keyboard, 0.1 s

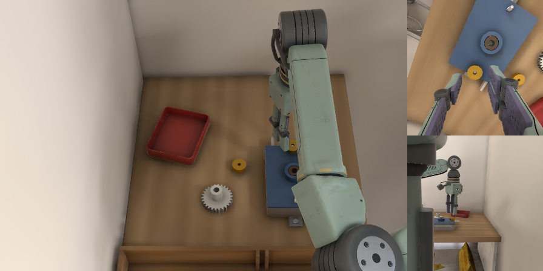R 113 898 719, 0 100 0, -90 0 -43, 40. Camera 992, -5 78 62, 100 6 0

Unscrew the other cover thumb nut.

-
